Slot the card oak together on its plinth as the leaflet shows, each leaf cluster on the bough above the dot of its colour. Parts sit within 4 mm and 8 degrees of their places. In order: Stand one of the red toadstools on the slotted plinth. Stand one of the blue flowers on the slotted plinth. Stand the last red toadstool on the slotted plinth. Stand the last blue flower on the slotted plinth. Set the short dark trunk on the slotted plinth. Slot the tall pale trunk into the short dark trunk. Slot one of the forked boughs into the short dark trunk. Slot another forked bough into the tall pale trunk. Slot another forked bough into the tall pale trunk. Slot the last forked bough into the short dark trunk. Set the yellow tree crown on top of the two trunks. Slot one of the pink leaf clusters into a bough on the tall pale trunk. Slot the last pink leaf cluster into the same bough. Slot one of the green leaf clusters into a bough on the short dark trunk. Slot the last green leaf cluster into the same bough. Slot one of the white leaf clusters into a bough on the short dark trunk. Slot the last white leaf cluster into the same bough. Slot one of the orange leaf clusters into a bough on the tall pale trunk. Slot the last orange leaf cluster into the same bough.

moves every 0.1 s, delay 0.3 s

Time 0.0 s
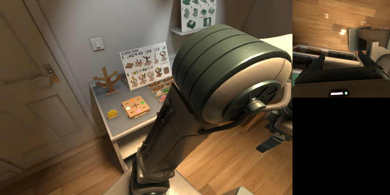C544 R606603306500600500429500430110e524521284

hold
B496500495
B485500481
B471501462
B459502446
R502500497 B453503438
B451503438
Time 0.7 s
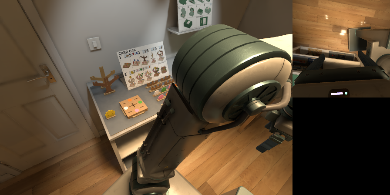C545 R606603306500600499429500430110e524521285

B455502443
R499500500 B463502454
B476501469
R498500502 B491500486
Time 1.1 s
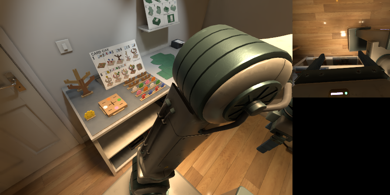C544 R606603306500600500429499430110e522521286

R498500503 B507500490
B524500475
R499499501 B537499454
B544498441
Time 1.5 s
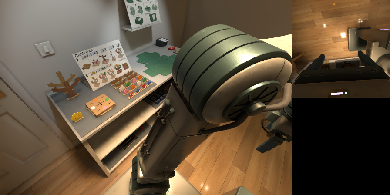C544 R606603306499600500429500430110e524521284

R500500500 B545498440
B539498450
B526499466
R501500499 B512500489
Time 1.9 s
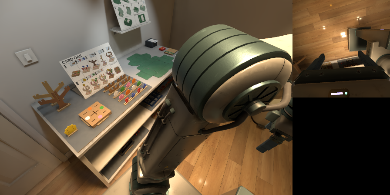C544 R606603306500600500429500430110e526521283

R501500499 B510500513
B521501533
B536502549
B546502557
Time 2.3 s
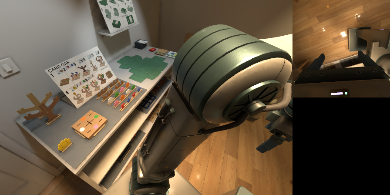C544 R606603306500600500429500430110e525521284

R499500501 B548502558
R500500500 B544502553
B533501542
B519500522
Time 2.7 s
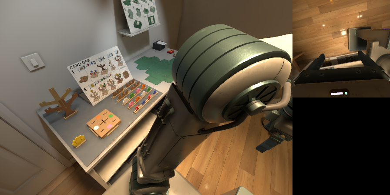C544 R606603306500600500429499430110e526521282

R502500497
hold
hold
hold
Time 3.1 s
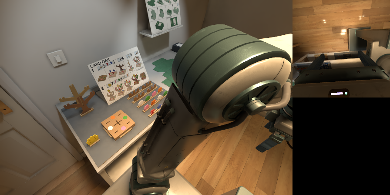C544 R606603306500600499429499430110e525521284

hold
hold
R499489501500499500460
R495477504500498500460
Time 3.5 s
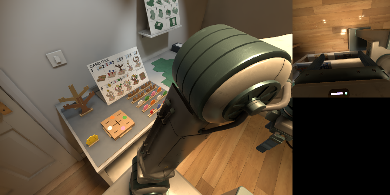C544 R606603306500600500429500430110e524521284

R486469512500494500468
R476468520500490500500
R467476528500486500500
R461488534500482500500
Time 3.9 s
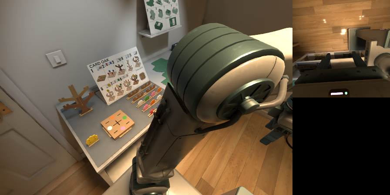C544 R605598307500600500430500429070e522521284

R459499536500481500500
R458505536500481501500
R458510535500481501500
R459513535500481500500
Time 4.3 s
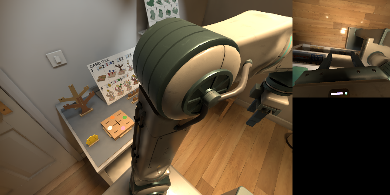C544 R590588320500600499449500414060e511520284

R460515535501481500500
R460517534501481500500
R460519533500481501500e494500503
R460520534500481501500
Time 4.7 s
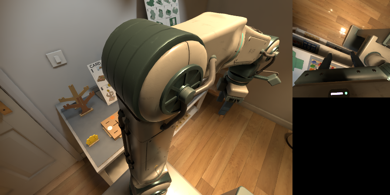C544 R572593335500600499475499403060e503519284

R462520534500481500500
R461521533501481500500
R461522532501481500500
R462523533500481501500
